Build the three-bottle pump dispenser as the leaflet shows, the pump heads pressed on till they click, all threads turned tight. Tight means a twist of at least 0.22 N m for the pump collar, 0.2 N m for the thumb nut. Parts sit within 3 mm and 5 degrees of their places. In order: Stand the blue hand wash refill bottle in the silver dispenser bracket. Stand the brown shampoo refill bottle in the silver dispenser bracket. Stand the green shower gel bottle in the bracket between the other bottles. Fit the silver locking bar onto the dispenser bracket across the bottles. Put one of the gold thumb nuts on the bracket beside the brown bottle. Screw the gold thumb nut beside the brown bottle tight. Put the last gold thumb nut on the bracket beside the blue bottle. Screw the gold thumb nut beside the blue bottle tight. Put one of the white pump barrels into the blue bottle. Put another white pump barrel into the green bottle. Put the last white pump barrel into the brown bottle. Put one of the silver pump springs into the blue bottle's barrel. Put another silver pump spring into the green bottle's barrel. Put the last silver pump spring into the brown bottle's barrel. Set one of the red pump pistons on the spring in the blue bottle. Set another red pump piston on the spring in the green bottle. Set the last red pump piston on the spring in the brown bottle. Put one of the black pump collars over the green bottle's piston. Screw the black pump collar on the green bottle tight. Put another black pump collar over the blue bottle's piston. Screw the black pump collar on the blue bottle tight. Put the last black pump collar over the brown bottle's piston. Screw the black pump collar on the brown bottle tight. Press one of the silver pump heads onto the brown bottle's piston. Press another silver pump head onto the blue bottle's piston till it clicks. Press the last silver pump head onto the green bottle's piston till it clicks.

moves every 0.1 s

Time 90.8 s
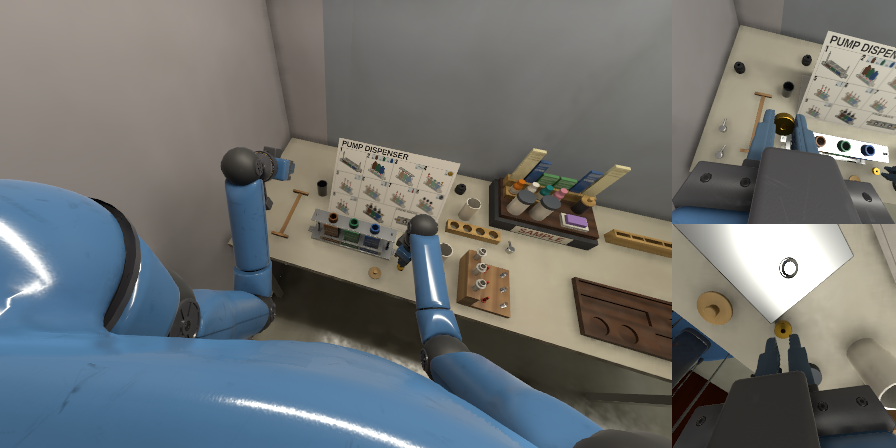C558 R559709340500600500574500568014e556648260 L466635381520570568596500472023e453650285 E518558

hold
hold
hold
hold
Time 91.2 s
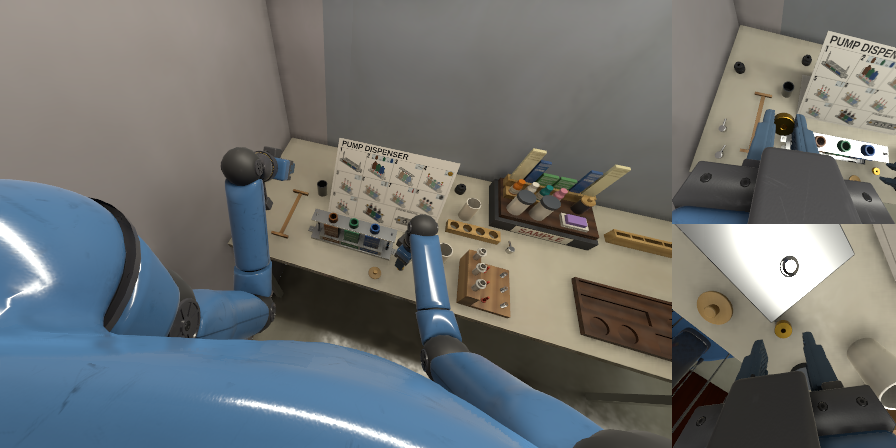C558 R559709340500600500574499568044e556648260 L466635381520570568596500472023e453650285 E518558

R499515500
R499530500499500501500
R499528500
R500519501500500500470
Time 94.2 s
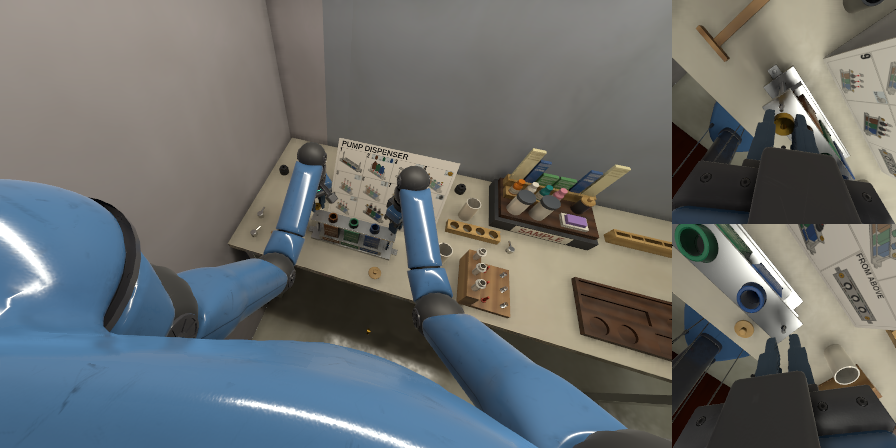C558 R548682358500600500575500566014e552638279 L484682379500600500589500545023e464642304 E518558

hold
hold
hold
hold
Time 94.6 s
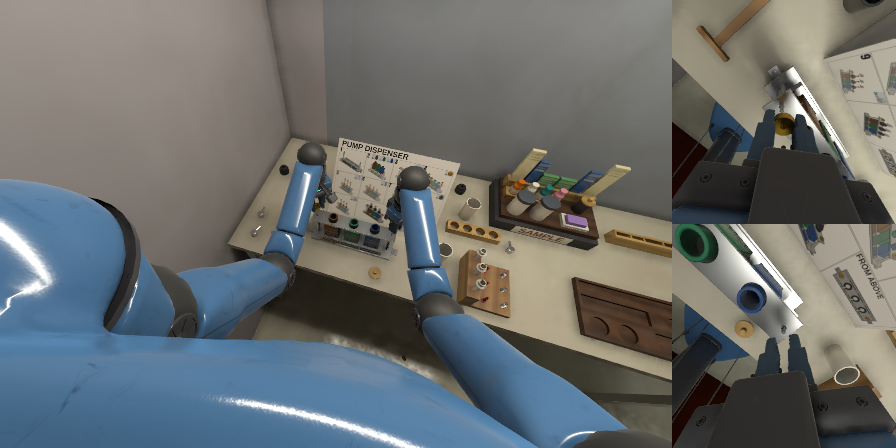C558 R548682358500600500575500566014e552638279 L484682379500600500589500545023e464642304 E518558

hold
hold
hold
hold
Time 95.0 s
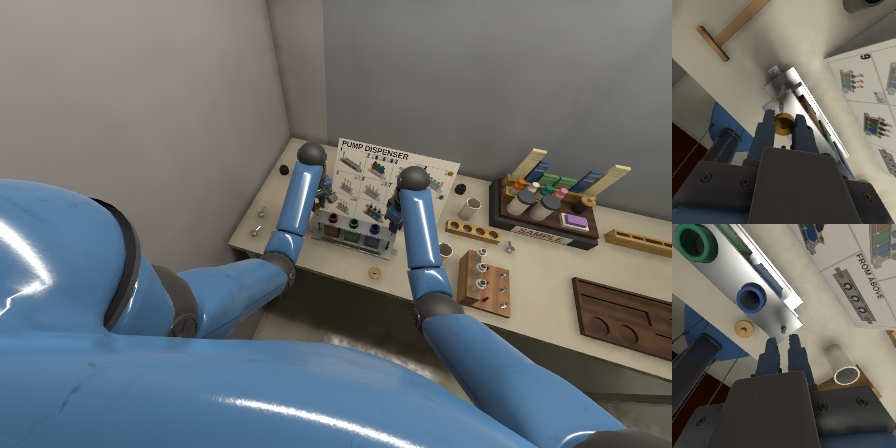C558 R548682358500600500575500566014e552638279 L484682379500600500589500545023e464642304 E518558

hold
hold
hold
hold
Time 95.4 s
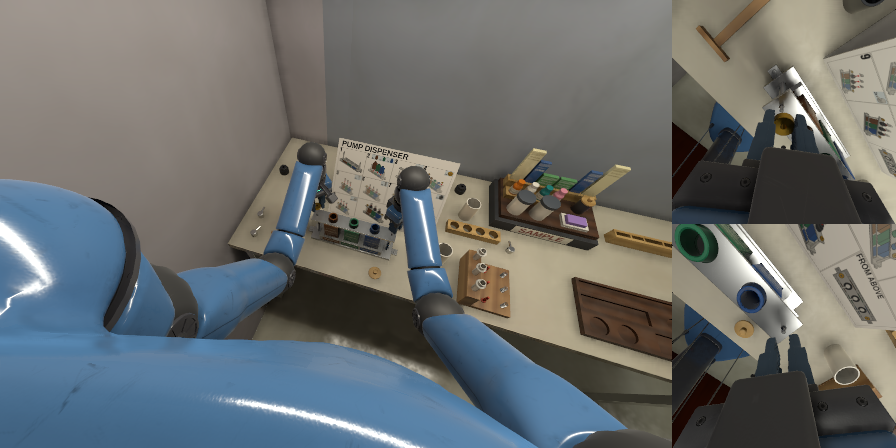C558 R548682358500600500575500566014e552638279 L484682379500600500589500545023e464642304 E518558

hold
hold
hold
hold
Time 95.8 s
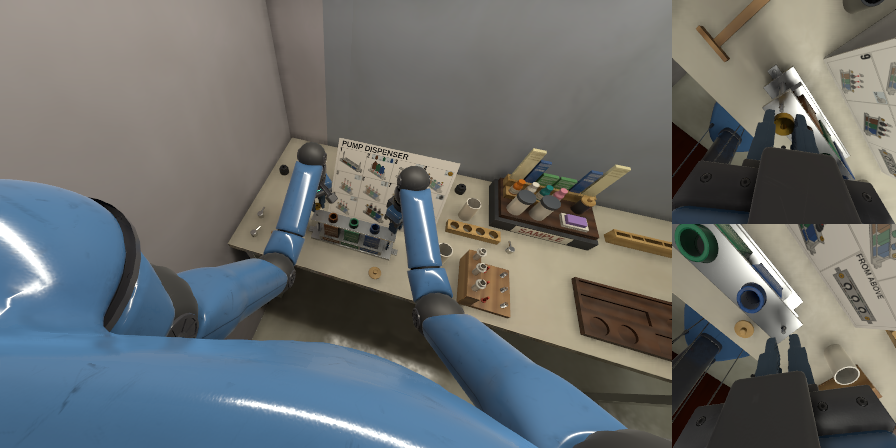C558 R548682358500600500575500566014e552638279 L484682379500600500589500545023e464642304 E518558

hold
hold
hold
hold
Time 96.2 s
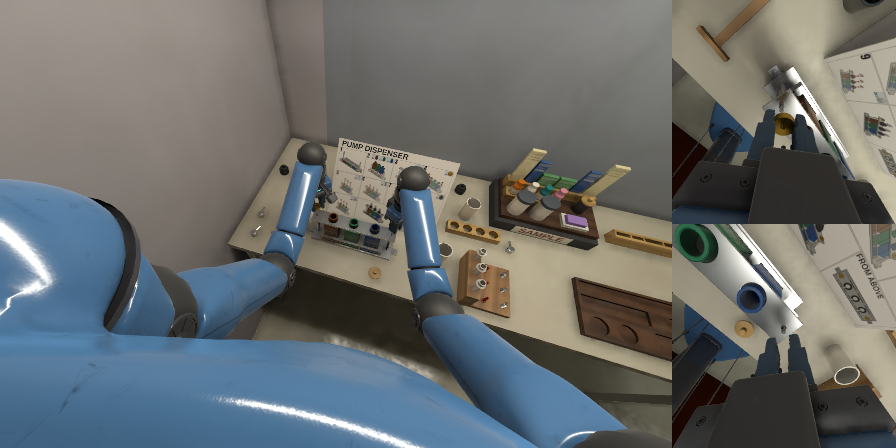C558 R548682358500600500575500566014e552638279 L484682379500600500589500545023e464642304 E518558

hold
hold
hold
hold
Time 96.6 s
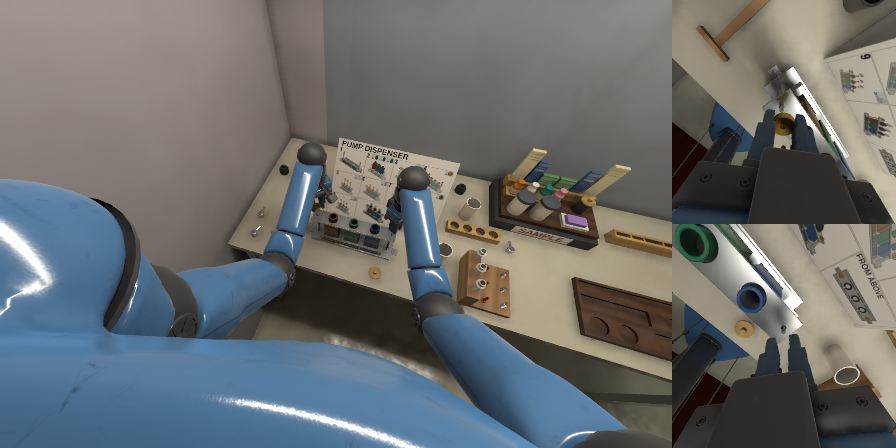C558 R548682358500600500575500566014e552638279 L484682379500600500589500545023e464642304 E518558

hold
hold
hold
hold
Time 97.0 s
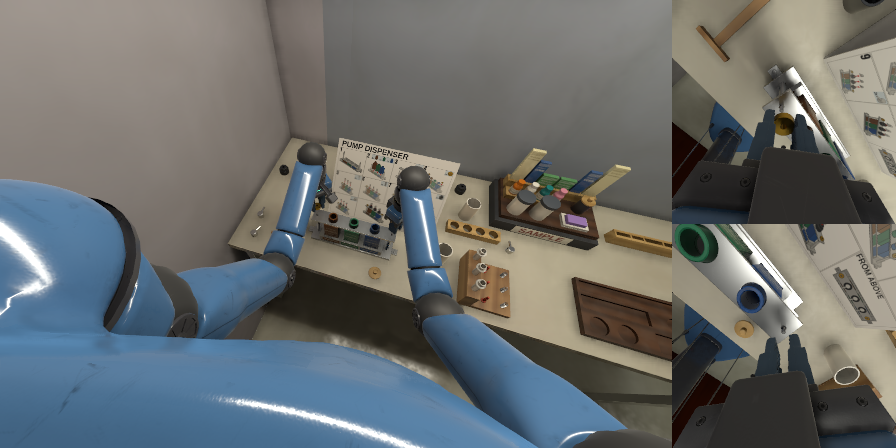C558 R548682358500600500575500566014e552638279 L484682379500600500589500545023e464642304 E518558

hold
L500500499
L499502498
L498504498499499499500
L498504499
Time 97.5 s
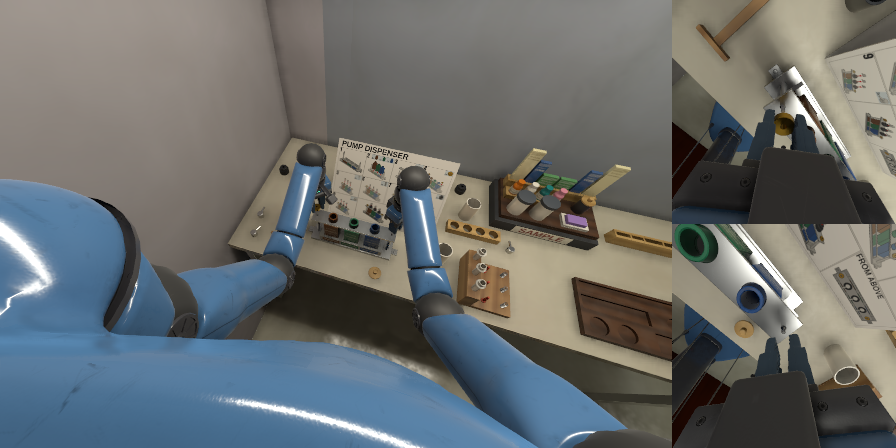C558 R548682358500600500575500566014e552638279 L484683379500600500589500545023e464642304 E518558

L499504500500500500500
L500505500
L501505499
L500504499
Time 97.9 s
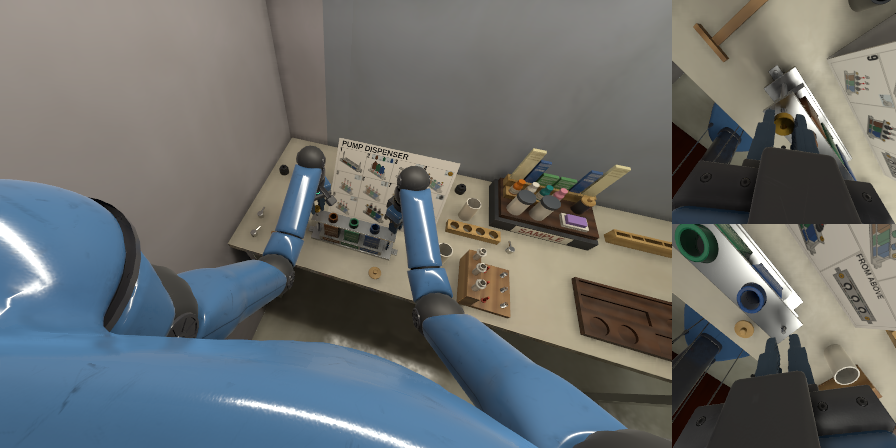C558 R548682358500600500575500566014e552638279 L484685379500600499589500545023e463642303 E518558

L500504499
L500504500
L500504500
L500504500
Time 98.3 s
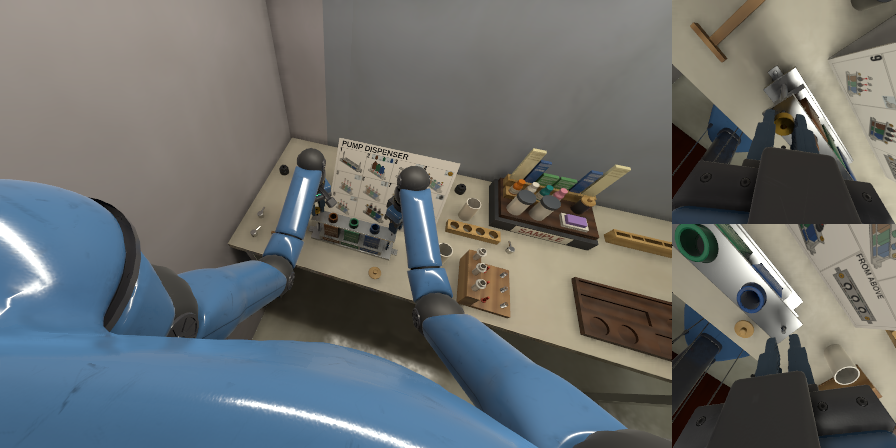C558 R548682358500600500575500566014e552638279 L484687379500600500589500545023e463643303 E518558

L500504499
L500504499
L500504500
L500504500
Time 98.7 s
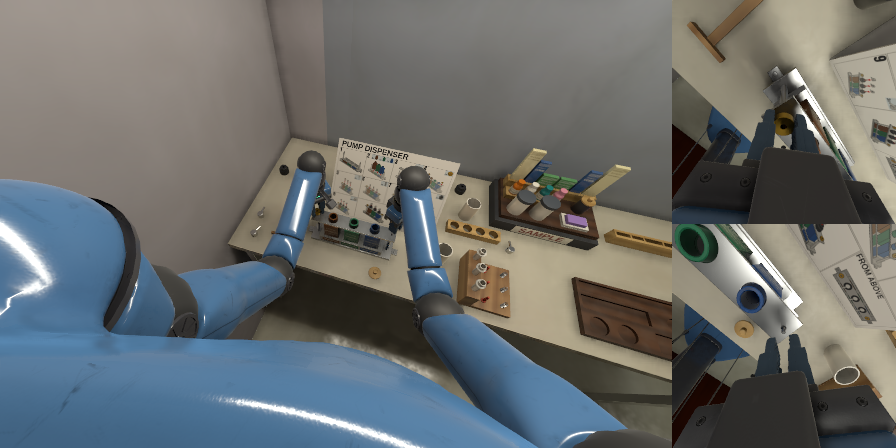C558 R548682358500600500575500566014e552638279 L484689379500600499589500545023e463643303 E518558

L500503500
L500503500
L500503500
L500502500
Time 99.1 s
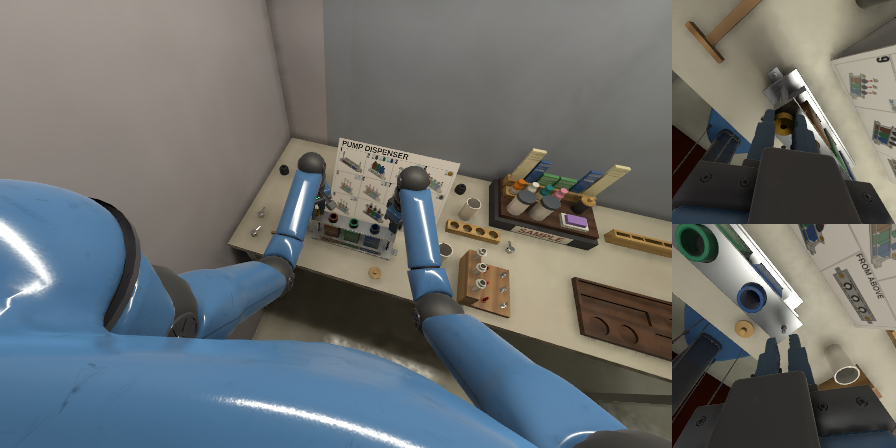C558 R548682358500600500575500566014e552638279 L484691379500600500589500545023e463643303 E518558

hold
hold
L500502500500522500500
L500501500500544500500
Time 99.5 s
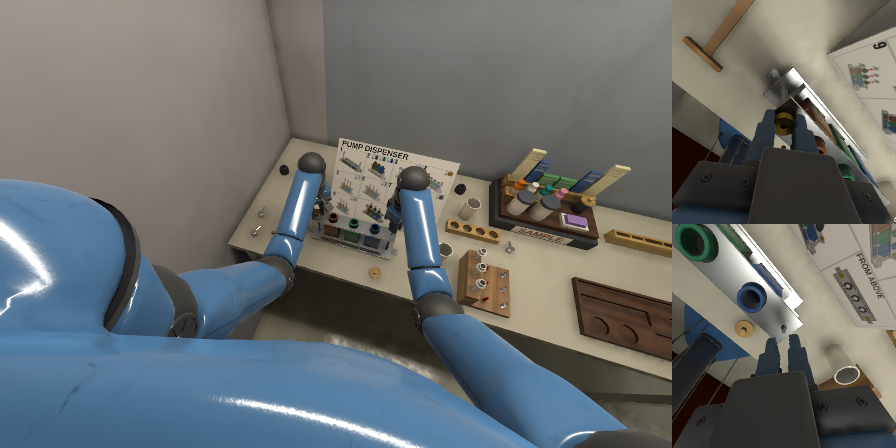C558 R548682358500600500575500566014e552638279 L484691379500600500597500524023e463643303 E518558

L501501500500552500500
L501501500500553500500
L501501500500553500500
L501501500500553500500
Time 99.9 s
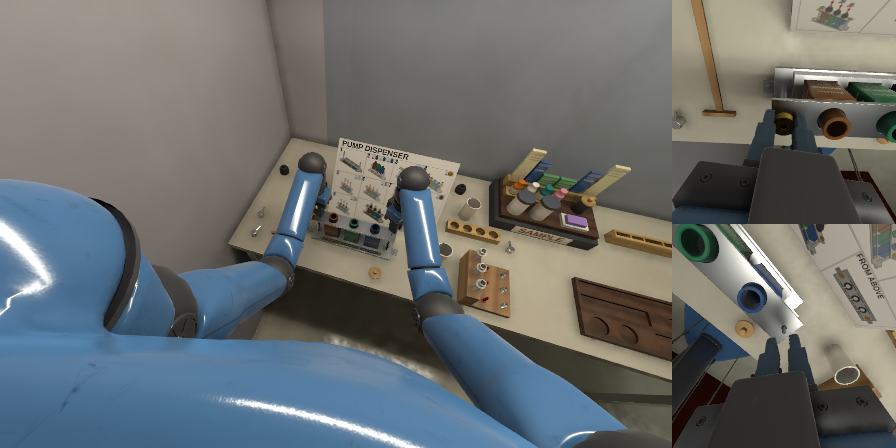C558 R548682358500600500575500566014e553638279 L484691379500600500585500448023e464643303 E518558

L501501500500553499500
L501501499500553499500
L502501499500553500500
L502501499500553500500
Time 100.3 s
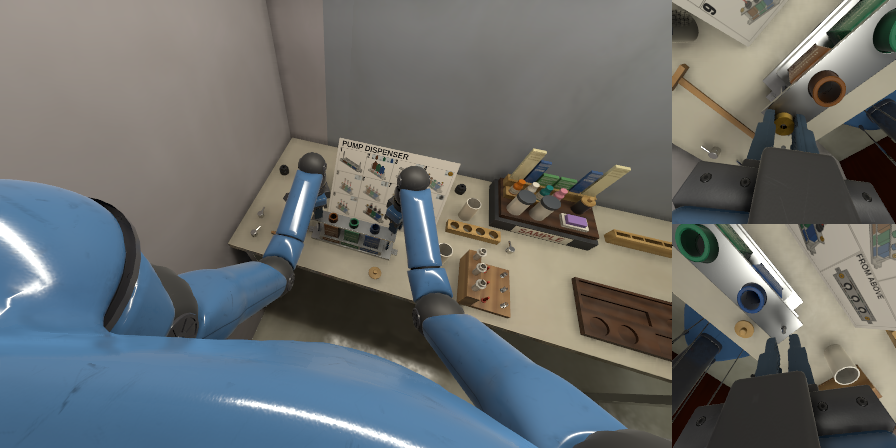C558 R548682358500600500575500566014e553638279 L484691379500600500522500402023e464643302 E518558

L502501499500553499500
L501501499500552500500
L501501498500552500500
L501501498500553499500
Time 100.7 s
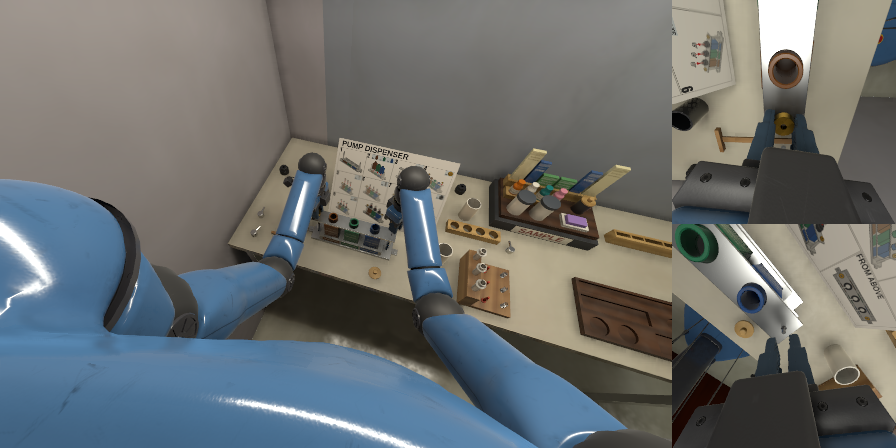C558 R548682358500600500575500566014e553638279 L484691379500600500446500416023e463643302 E518558

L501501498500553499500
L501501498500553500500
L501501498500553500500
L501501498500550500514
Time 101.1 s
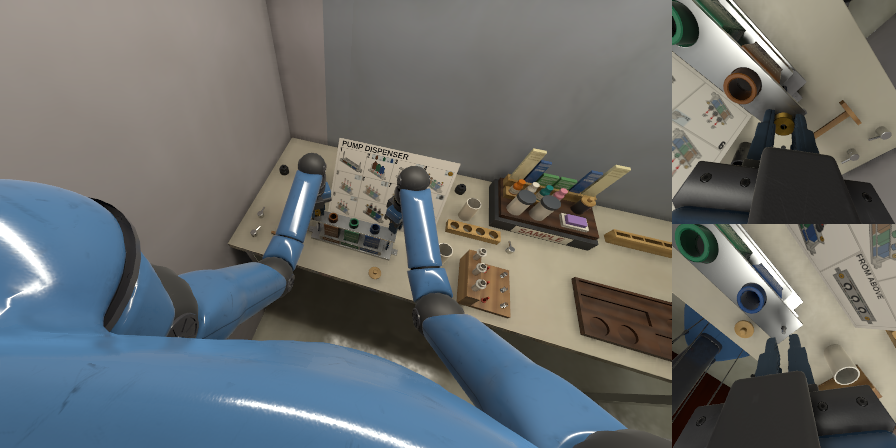C558 R548682358500600500575500566014e553638279 L484691379500600500402500479023e463643302 E518558

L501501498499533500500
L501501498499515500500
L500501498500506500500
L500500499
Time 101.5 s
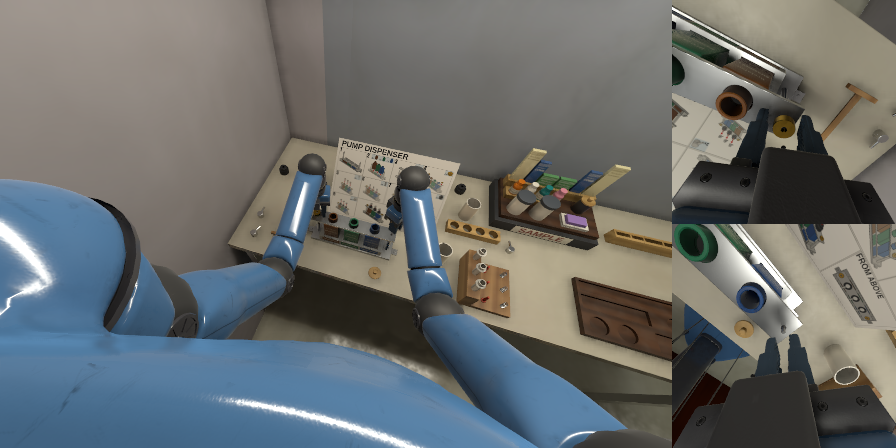C558 R548682358500600500575500566014e552638279 L484691378500600500400500502037e463643302 E518558

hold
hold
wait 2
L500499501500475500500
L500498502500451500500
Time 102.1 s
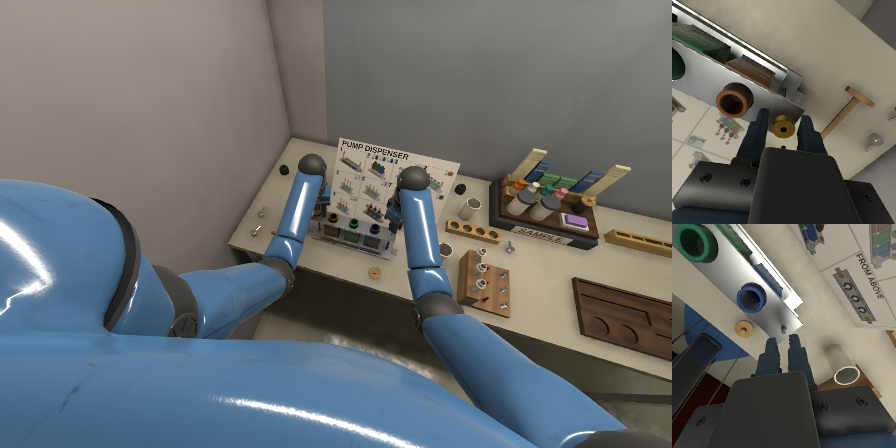C558 R548682358500600500575500566014e552638279 L484691378500600500401500487037e463643302 E518558

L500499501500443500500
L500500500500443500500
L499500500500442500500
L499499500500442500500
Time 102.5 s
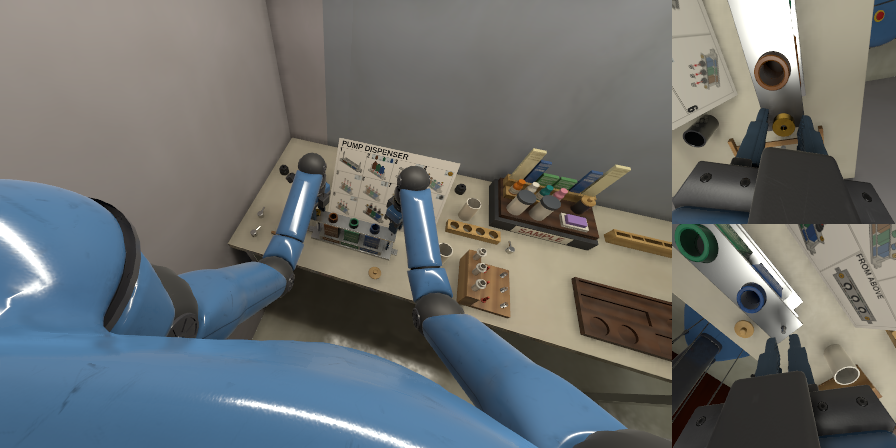C558 R548682358500600500575500566014e552638279 L484691379500600500437500422037e463643302 E518558

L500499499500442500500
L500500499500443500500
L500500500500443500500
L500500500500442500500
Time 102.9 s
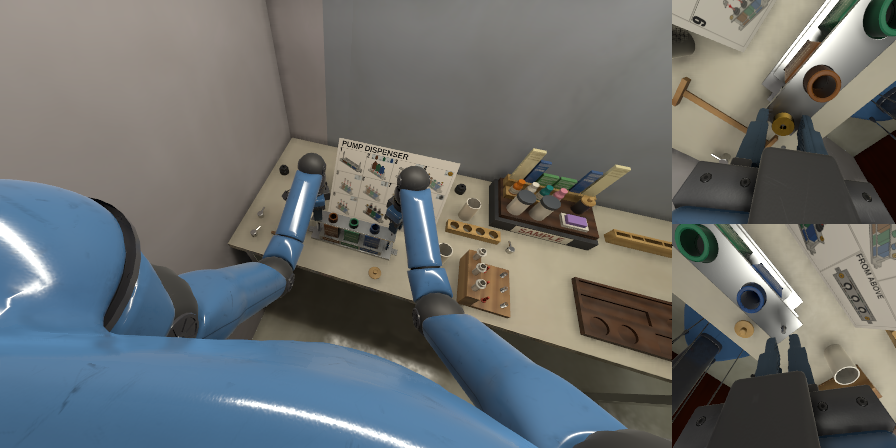C558 R548682358500600500575500566014e552638279 L484691379500600500530500405037e463643302 E518558

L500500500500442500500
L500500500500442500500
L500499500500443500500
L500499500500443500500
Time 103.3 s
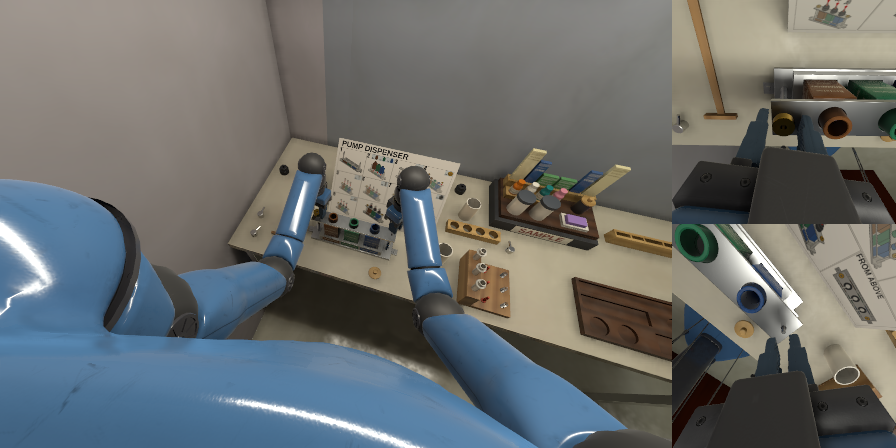C558 R548682358500600500575500566014e552638279 L484691379500600500593500463037e463643302 E518558

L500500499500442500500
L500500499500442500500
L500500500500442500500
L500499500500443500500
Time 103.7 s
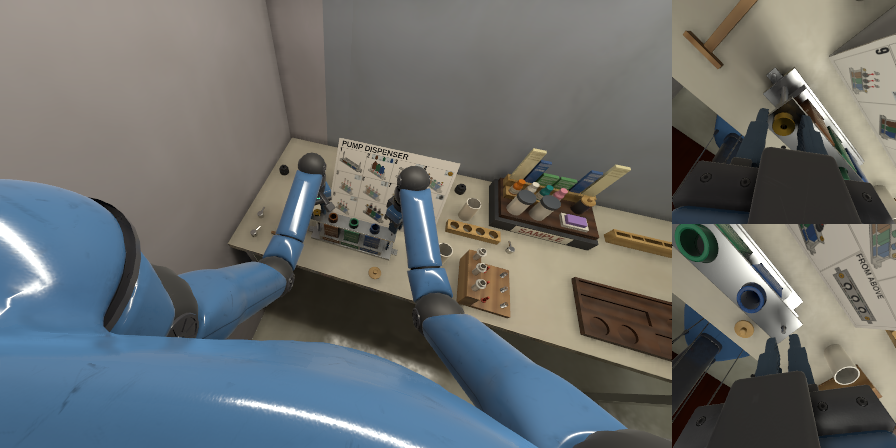C558 R548682358500600500575500566014e552638279 L484691379500600500588500548037e463643302 E518558

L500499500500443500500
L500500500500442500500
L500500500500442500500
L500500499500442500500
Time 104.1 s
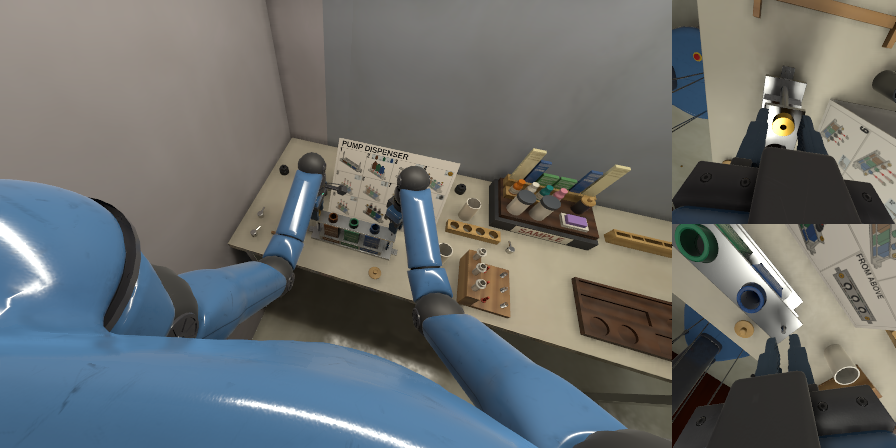C558 R548682358500600500575500566014e552638279 L484691379500600499530501595037e463643303 E518558

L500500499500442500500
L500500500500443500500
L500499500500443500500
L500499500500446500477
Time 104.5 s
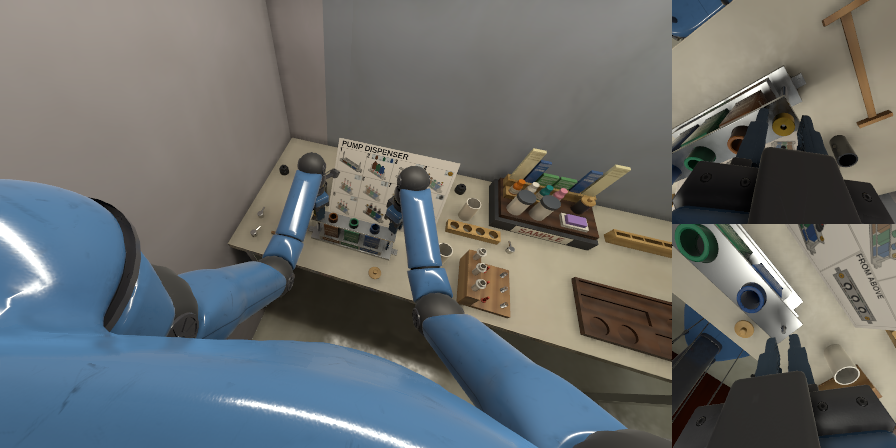C558 R548682358500600500575500566014e552638279 L484691379500600499437501578037e463643302 E518558

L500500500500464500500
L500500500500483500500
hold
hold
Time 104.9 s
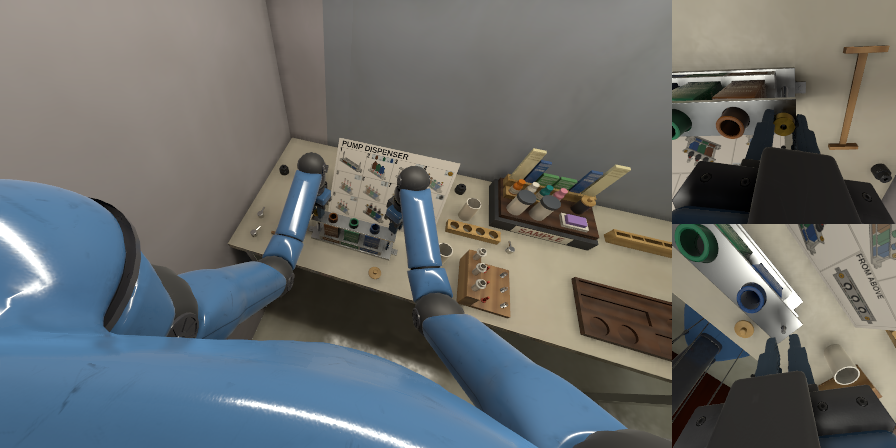C558 R548682358500600500575500566014e552638279 L484691379500600499414501551024e463643302 E518558

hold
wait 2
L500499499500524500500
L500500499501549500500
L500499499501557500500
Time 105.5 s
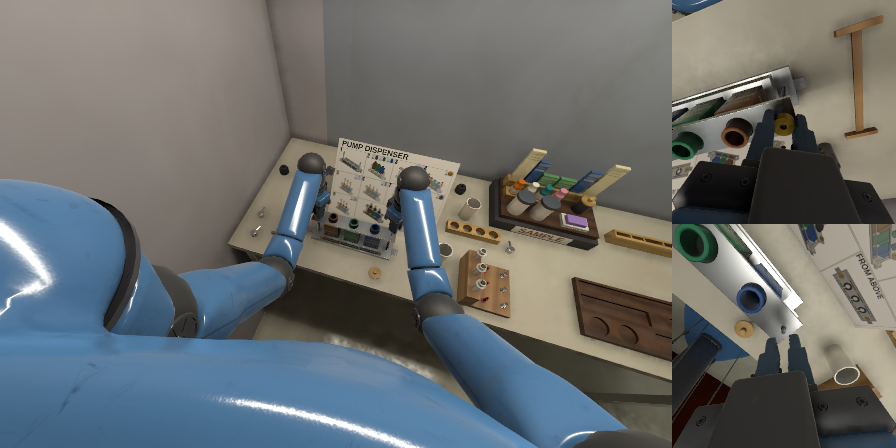C558 R548682358500600500575500566014e552638279 L484691379500600500438500578024e463643302 E518558

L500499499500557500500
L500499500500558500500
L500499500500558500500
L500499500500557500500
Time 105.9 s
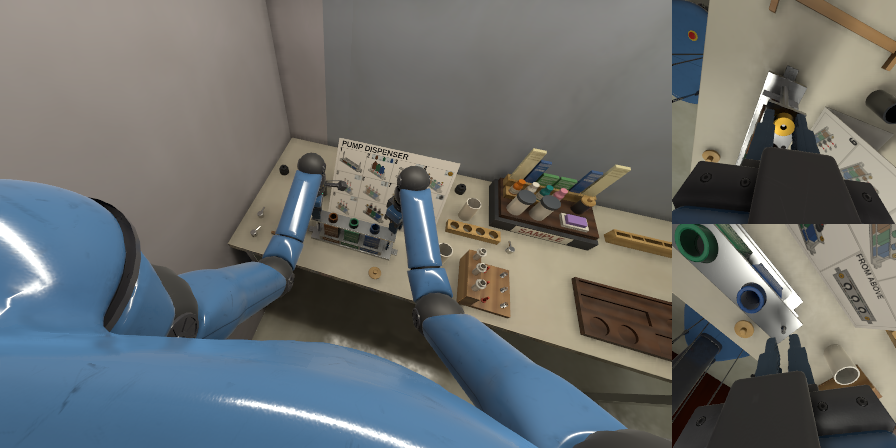C558 R548682358500600500575500566014e552638279 L484691379500600500521500598024e463643302 E518558

L500499500500558500500
L500499500500558500500
L500499500500558500500
L500499500501558500500
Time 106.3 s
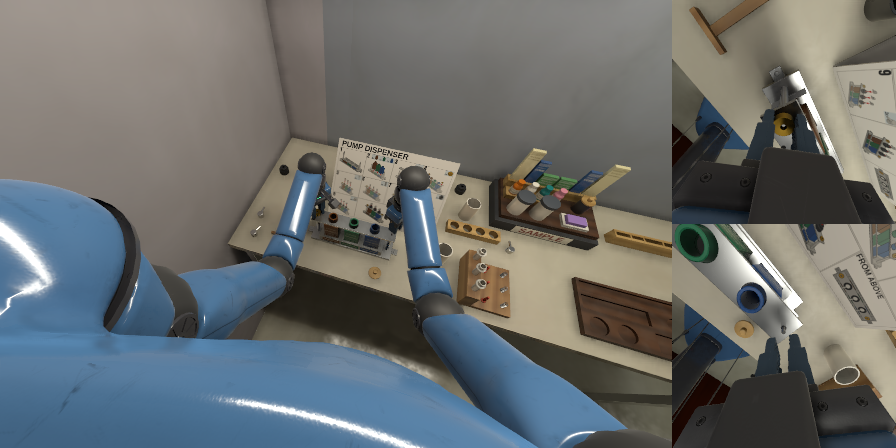C558 R548682358500600500575500566014e552638279 L484691379500600499589500547024e463643302 E518558

L500499500501558500500
L500499500500557500500
L500499500500557500500
L500499500500558500500
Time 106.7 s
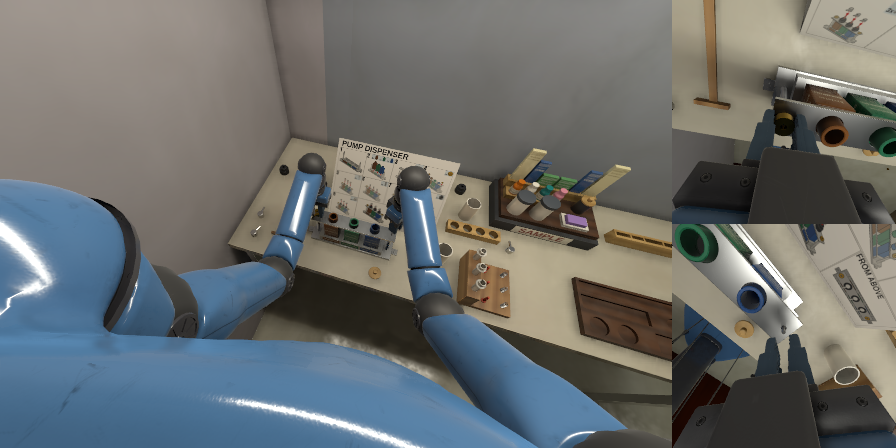C558 R548682358500600500575500566014e552638279 L484691379500600500592500462024e463643302 E518558

L500500500500558500500
L500499500500558500500
L500499500500558500500
L500499500500557500500
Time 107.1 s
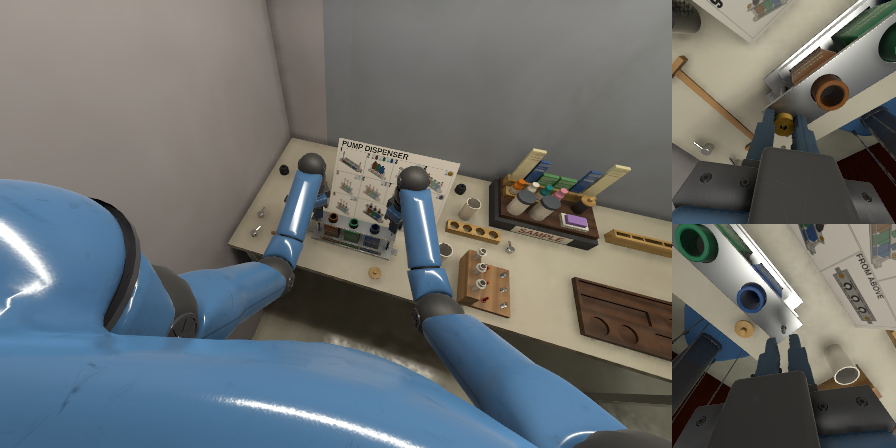C558 R548682358500600500575500566014e552638279 L484691379500600500529500404024e463643302 E518558

L500499500500557500500
L500499500500558500500
L500499500500558500500
L500499500500558500500
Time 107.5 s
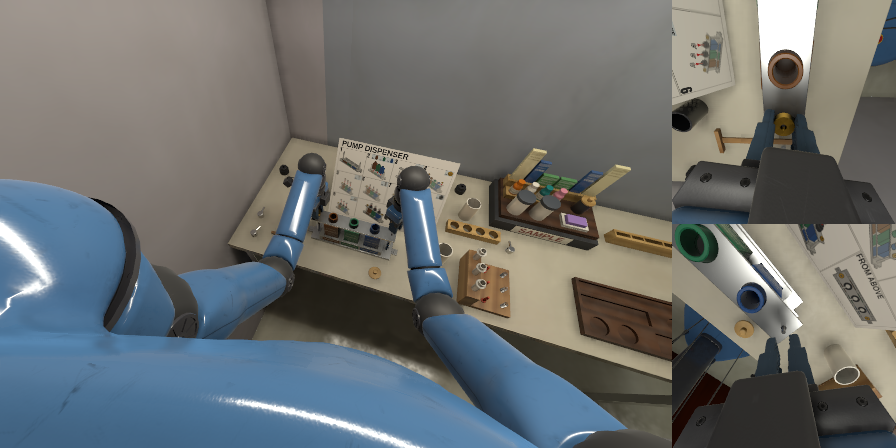C558 R548682358500600500575500566014e552638279 L484691379500600500445500416024e463643302 E518558

L500499499500558500500
L500499499500558500500
L500499499500554500513
L500499499500536500500
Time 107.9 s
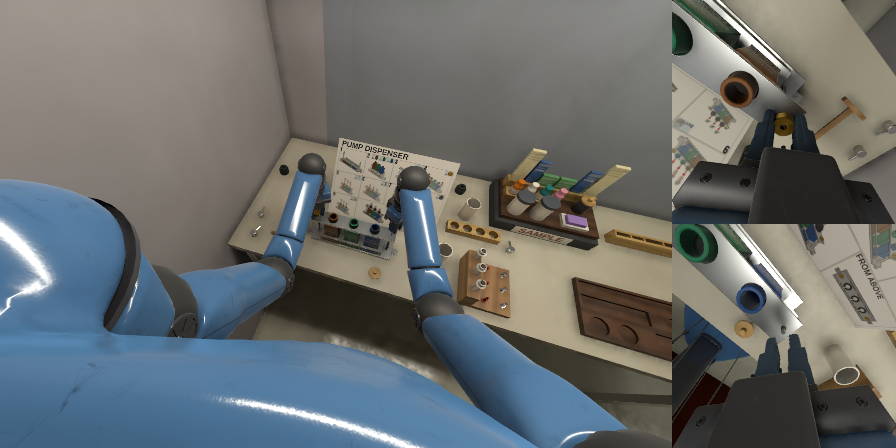C558 R548682358500600500575500566014e552638279 L484691379500600500401500487024e463643302 E518558

L500499499500516500500
L500499499500505500500
L500500500
hold
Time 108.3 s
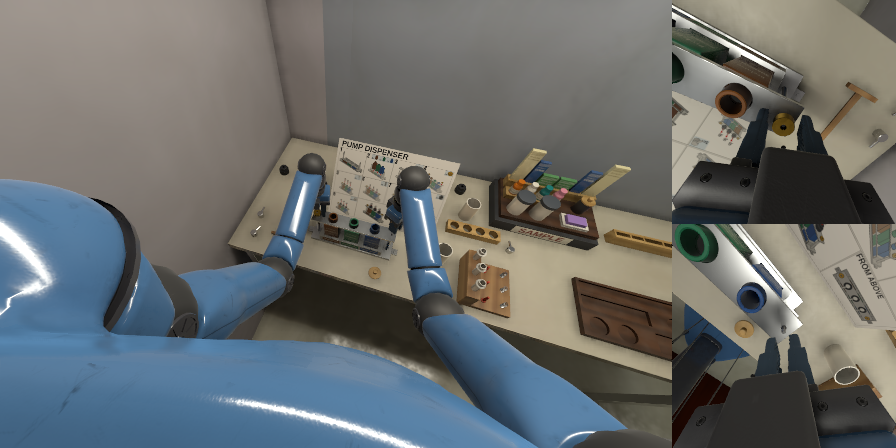C558 R548682358500600500575500566014e552638279 L484691379500600500400500502037e463643302 E518558

hold
hold
hold
L500499499500476500500
L500499499500452500500
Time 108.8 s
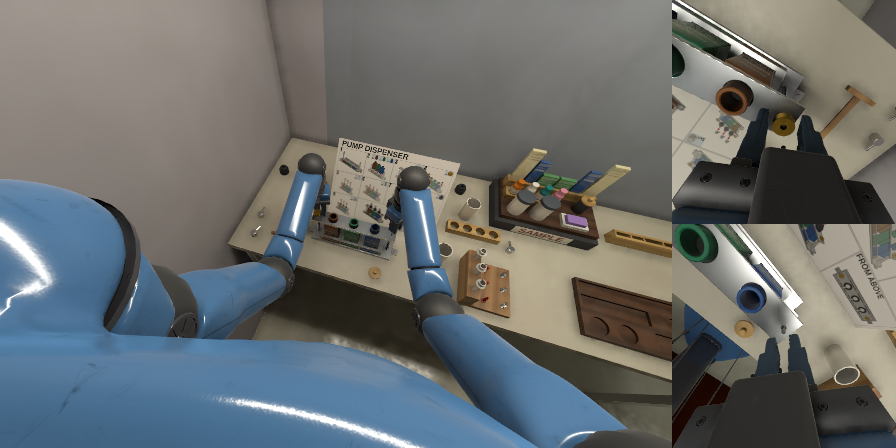C558 R548682358500600500575500566014e552638279 L484691379500600500401500487037e463643302 E518558

L500500500500443500500
L500500500500442500500
L500500500500442500500
L500500500500443500500
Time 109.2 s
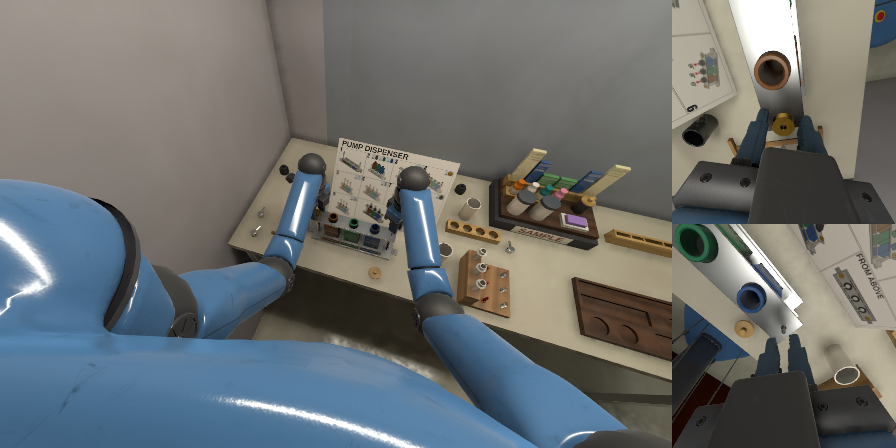C558 R548682358500600500575500566014e552638279 L484691379500600500446500416037e463643302 E518558

L500499500500443500500
L500499500500442500500
L500500499500442500500
L500500499500442500500
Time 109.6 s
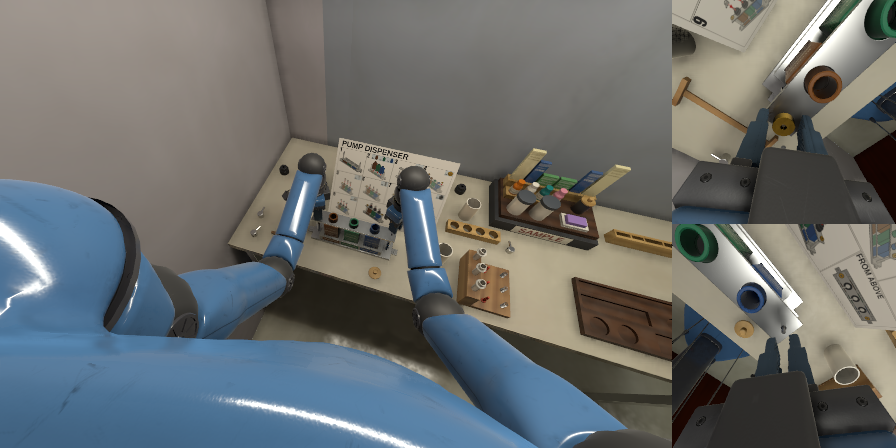C558 R548682358500600500575500566014e552638279 L484691379500600500531500405037e463643302 E518558

L500500500500442500500
L500499500500443500500
L500499500500443499500
L500500500500442499500
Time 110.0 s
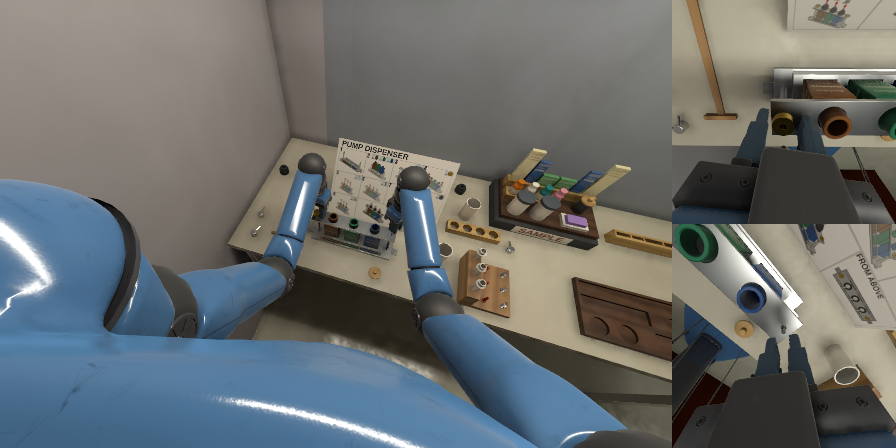C558 R548682358500600500575500566014e552638279 L484691379500600500593500462037e463643302 E518558

L500500500500442500500
L500499500500442500500
L500499499500442500500
L500500499500442500500
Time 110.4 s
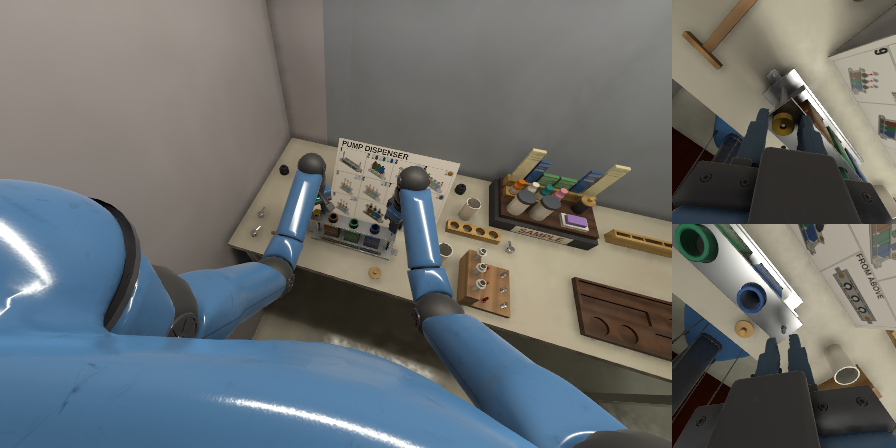C558 R548682358500600500575500566014e552638279 L484691379500600500588500548037e463643302 E518558

L500500500500443500500
L500500500500443500500
L500500500500442500500
L500500500500442500500
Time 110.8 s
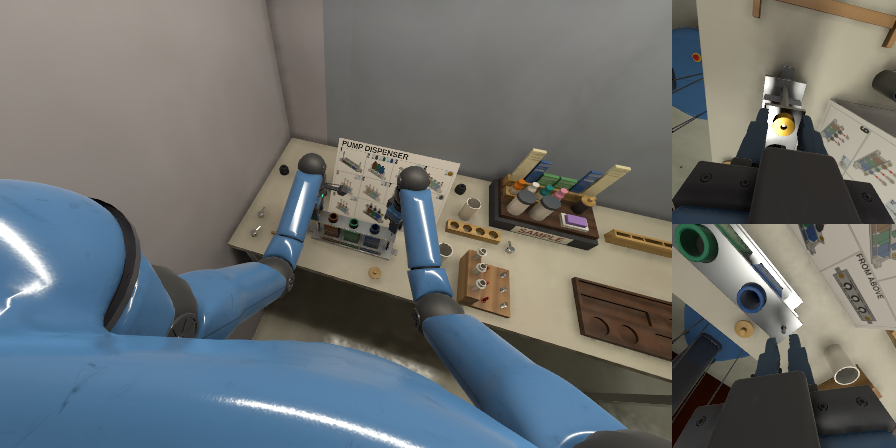C558 R548682358500600500575500566014e552638279 L484691379500600500519500598037e463643302 E518558

L500499500500442500500
L500499499500443500500
L500500499500443500500
L500500500500446500477
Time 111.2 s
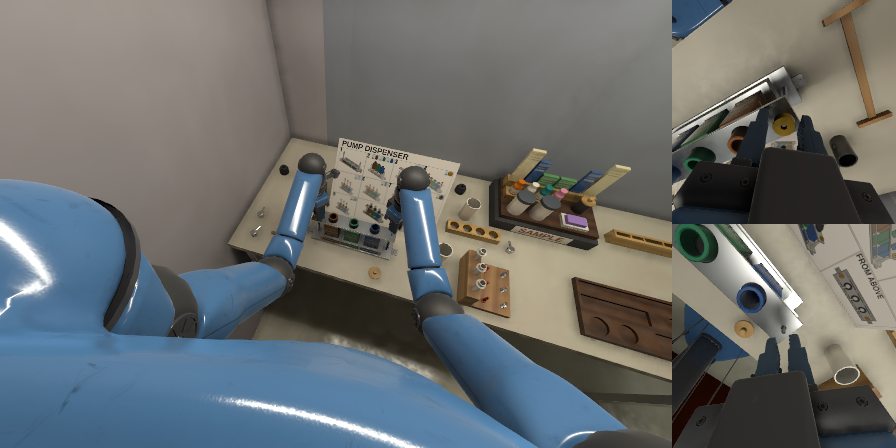C558 R548682358500600500575500566014e552638279 L484691379500600500437500578037e463643302 E518558

L500500500500464500500
L500499500500483500500
hold
hold
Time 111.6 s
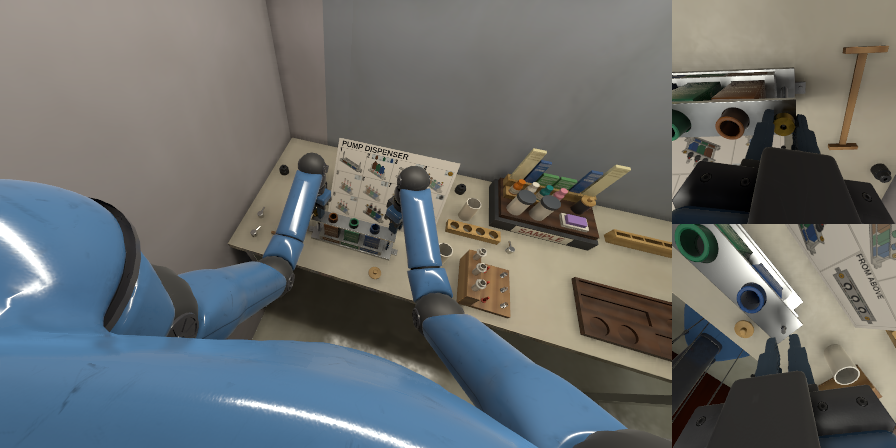C558 R548682358500600500575500566014e552638279 L484691379500600499414500551025e463643302 E518558

hold
hold
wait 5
L500499499500524500500
L500499499500549500500
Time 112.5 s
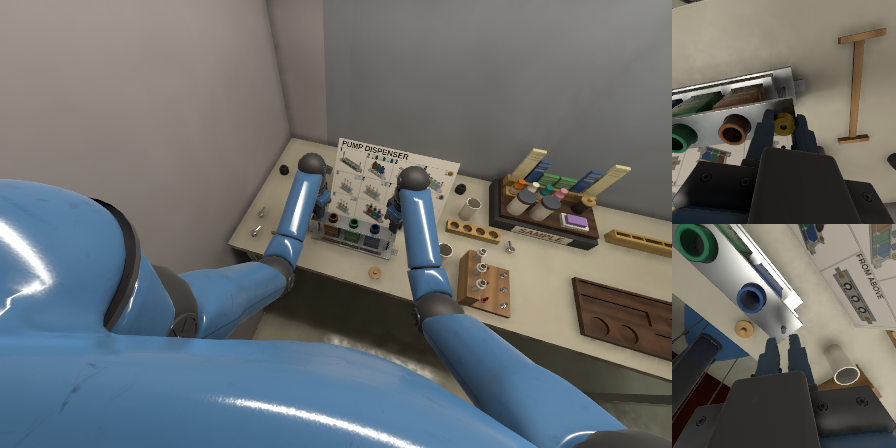C558 R548682358500600500575500566014e552638279 L484691379500600500430500571025e463643302 E518558

L500499499500557500500
L500499499500557499500
L500499499500558499500
L500499499500558500500
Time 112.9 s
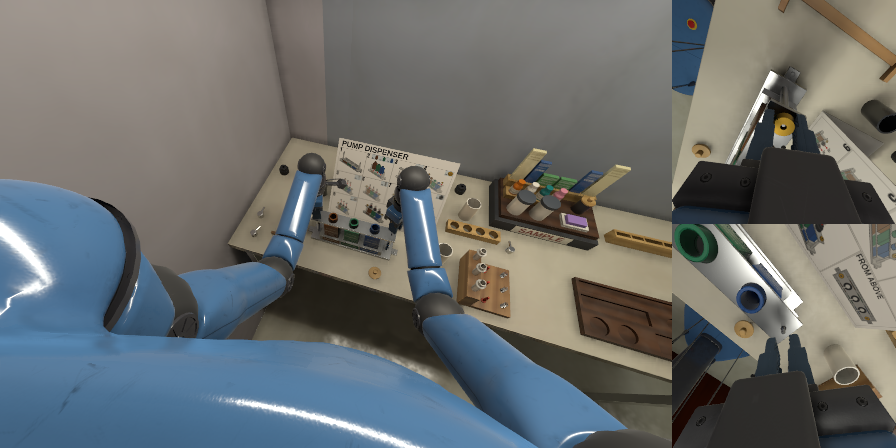C558 R548682358500600500575500566014e552638279 L484691379500600500510500599025e463643302 E518558

L501499499500557500500
L501499499500557500500
L500499499500558500500
L500499499500558500500
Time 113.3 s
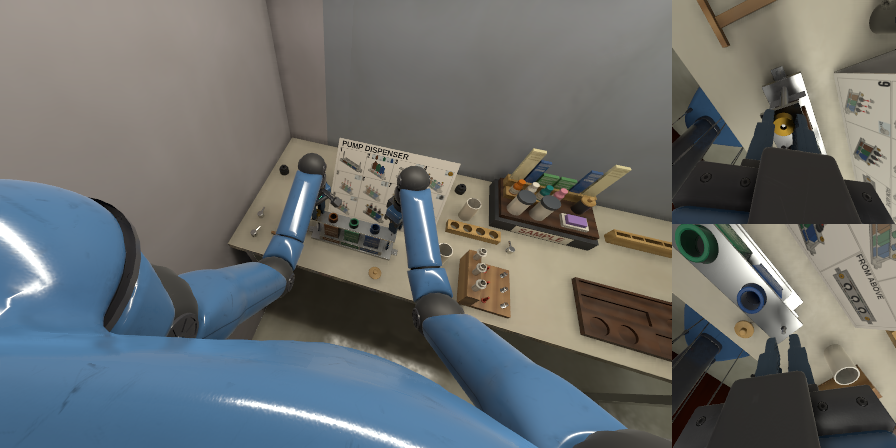C558 R548682358500600500575500566014e553638279 L484691379500600500583500556025e463643302 E518558

L500499499500558500500
L500499499500558500500
L500499499500557500500
L501499499500558499500
